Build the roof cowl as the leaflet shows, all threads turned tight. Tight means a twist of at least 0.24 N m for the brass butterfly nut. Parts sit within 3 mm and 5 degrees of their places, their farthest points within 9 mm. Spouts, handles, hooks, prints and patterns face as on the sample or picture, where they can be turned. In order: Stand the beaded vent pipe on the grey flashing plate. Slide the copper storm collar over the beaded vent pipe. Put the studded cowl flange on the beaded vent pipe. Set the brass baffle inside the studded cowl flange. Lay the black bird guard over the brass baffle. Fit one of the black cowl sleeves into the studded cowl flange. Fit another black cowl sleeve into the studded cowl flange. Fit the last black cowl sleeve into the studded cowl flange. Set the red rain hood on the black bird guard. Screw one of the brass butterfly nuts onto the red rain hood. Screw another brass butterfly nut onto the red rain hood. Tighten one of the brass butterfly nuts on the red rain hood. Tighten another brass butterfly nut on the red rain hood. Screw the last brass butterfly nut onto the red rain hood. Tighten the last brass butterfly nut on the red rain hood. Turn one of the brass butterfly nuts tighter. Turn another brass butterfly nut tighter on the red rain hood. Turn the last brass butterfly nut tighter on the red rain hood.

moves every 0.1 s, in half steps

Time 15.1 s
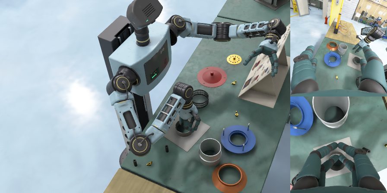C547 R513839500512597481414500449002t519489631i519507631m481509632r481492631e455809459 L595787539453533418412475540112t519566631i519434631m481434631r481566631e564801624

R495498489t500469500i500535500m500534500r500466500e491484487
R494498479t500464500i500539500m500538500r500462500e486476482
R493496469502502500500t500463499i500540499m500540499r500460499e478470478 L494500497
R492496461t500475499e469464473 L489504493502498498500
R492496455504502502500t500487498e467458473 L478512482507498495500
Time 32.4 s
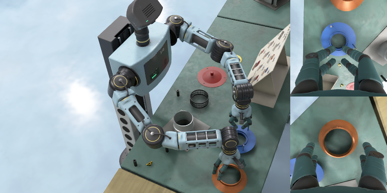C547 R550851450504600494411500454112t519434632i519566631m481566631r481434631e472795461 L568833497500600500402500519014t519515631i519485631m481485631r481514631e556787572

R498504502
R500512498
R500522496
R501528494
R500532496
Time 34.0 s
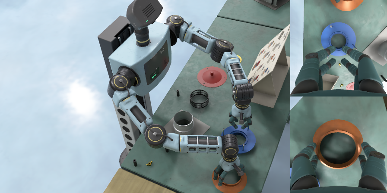C547 R551862448503600494411500454107t519439631i519562631m481562631r481439631e473799463 L568833497500600500402500519014t519515631i519485631m481485631r481514631e556787572

Rt500505500i500495500m500496500r500504500
Rt500506500i500495500m500496500r500504500
Rt500506500i500495500m500496500r500504500
Rt500501500i500499500m500496500r500504500
Rt500502500i500499500m500499500r500501500
Rt500511502i500485503m500486503r500513503
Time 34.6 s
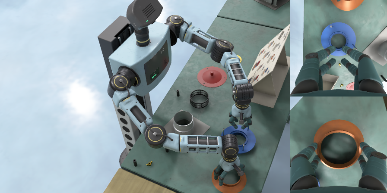C547 R551862448503600494411500454099t519443631i519558631m481558631r481443631e473799463 L568833497500600500402500519014t519515631i519485631m481485631r481514631e556787572

Rt500521502i500470502m500471502r500528502
Rt500527501i500460500m500460500r500538500
Ri500461499
hold
Ri500461499
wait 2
R498486502
R498474504
R493454511500502500500
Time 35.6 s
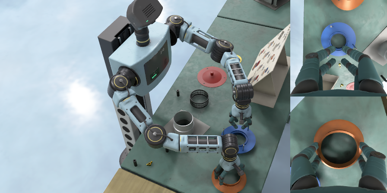C547 R551861448503600494411500454094t519446631i519556632m481556632r481446632e473799463 L569833497500600500402500519014t519515631i519485631m481485631r481514631e556787572

R486440523
R473432544500504500500
R460434562
R447442583500506502500
R438450596500506502500
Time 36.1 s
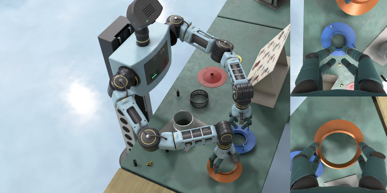C547 R545848457504600493410500456094t519446631i519556632m481556632r481446632e466796458 L568833497500600500402500519014t519515631i519485631m481485631r481514631e556787572

R433456602502508502500
R431458606
R433458606502506502500
R433460606502506502500e485492490
R433462606502508502500e491480489
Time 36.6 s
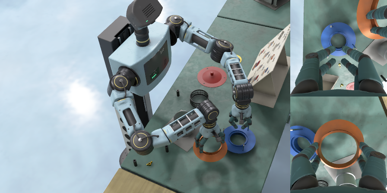C547 R531839479503600493408501460094t519446631i519556632m481556632r481446632e459797454 L568833497500600500402500519014t519515631i519485631m481485631r481514631e556787572

R431466608502508500500e499468490
R431472610502508502500e509464493
R431482610502506502500e516468498
R430490612502506502500e524474502
R431496610502508502500e531478507
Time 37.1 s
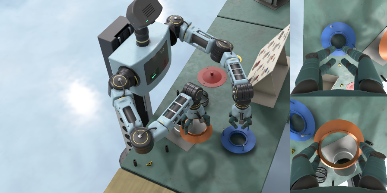C547 R517834501503600493406501465094t519446631i519556632m481556632r481446632e460790453 L568833497500600500402500519014t519515631i519485631m481485631r481514631e556787572

R433502604e537490514
R441506590502506502500e540490518
R455510570e535488516
R469512549502504500500e525490513
R483508528e514492505
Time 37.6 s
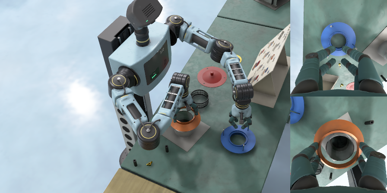C547 R505835519503600493405501469094t519446631i519556632m481556632r481446632e468787456 L568833497500600500402500519014t519515631i519485631m481485631r481514631e556787572

hold
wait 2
Ri501461499m501461500r501535499
hold
R498502502t499525501i501461499m501462500r501535499
R498508502i501461499m501462500r501535499
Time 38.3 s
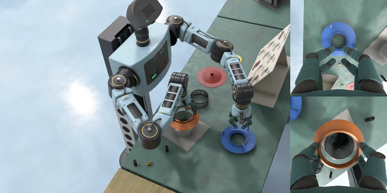C547 R504836520503600494405501470094t519446631i519556632m481556632r481446632e468787456 L568833497500600500402500519014t519515631i519485631m481485631r481514631e556787572

R498516504500500502500i501461499m501462500r501535499
R498524504i501461499m501461500r501535499
R498528504i501461499m501461499r501535499
R496526504i501461499m501461499r501535499
R498528502i501461499m501462500r501535499
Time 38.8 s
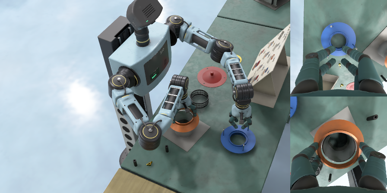C547 R504841520502600494405500470094t519446631i519556632m481556632r481446632e468789456 L569833497500600500402500519014t519515631i519485631m481485631r481514631e556787572

R498532502i501461499m501462500r501535499
R500538502i501461499m501461500r501535499
R498544502i501461499m501461499r501535499
R498544502i501461499m501461499r501535499
R498538502i501461499m501461499r501535499
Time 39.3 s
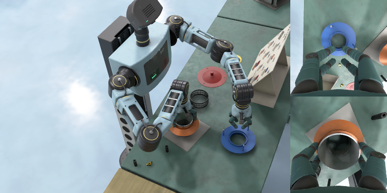C547 R504849520501600494405500470094t519446631i519556632m481556632r481446632e467793457 L569833497500600500402500519014t519515631i519485631m481485631r481514631e556787572

R500528502i502461499m502461500r502535499
R498518502i502461499m502461500r502535499
R500510502i502461499m502461499r502535499
Ri502461499m502461499r502535499
Ri502461499m502461499r502535499
Ri502461499m502461499r502535499
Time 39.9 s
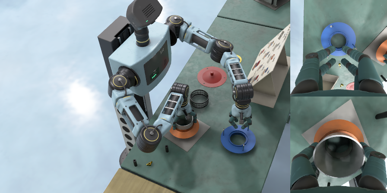C547 R504853520502600494405500470094t519446631i519556632m481556632r481446632e466795457 L568833497500600500402500519014t519515631i519485631m481485631r481514631e556787572

Ri502461499m502461499r502535499
Ri502461499m502461499r502535499
R498502502t499519501i501471501m501471501r501527501 L498500504
Rt500506501i500490502m500490502r500509501 L498508502
Rt500499500i500501500m500501500r500499500 L500520502
Rt500497500i500503500m500503500r500497500 L500534502
R500498502t500496500i500505500m500505500r500496500 L500546502
R500492502t500489500i500508500m500508500r500491500 L498548504
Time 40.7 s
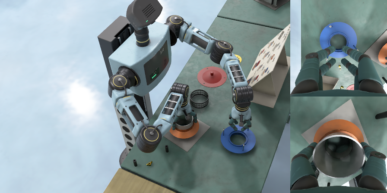C547 R504853520502600494405500470102t519442631i519560631m481560631r481442632e466795457 L568839497500600500402500519014t519515631i519485631m481485631r481514631e555789572

R500482502t499491500m500506500 L498542502
R498466502t499495500 L498526504
R498450502t499506501i500494500m500494500r500506500 L500512502
R498434502t500513501i500488500m500488500r500512500
R500422502t500512500i500489500
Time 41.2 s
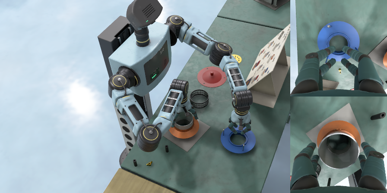C547 R504846520502600494405500470104t518440632i519560632m481560632r481440632e467792457 L569844497500600500402500519014t519515631i519485631m481485631r481514631e555791572

R500416502t500510499i500490499m500490499r500509499
R500416500t500510499i500489499m500490499r500509499
R502422496498496500500t500511500i500489500m500489500r500510500e509446495
R507432487496494500500t500512500i500488500m500488500r500511500e504440496
R517450474494490499500t500512500i500488500m500488500r500511500e495446491 Le496504498
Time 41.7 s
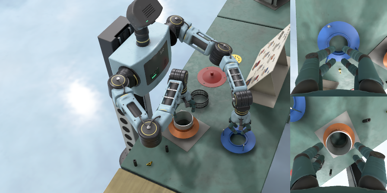C547 R505829519503600493405500468070t518458631i519544631m481544631r481455631e469782456 L569844497500600500402500519014t519515631i519485631m481485631r481514631e555791572

R526468460492488499500t500512500i500488500m500488500r500511500
R533488447492484497500t500512500i500488500m500488500r500511500
R539498436490480495500t500512500i500488500m500488500r500512500 L498498502
R537508429488476495500t500505500i500489500m500489500r500512500
R534510427486476495500t500504500i500495500m500495500r500506500
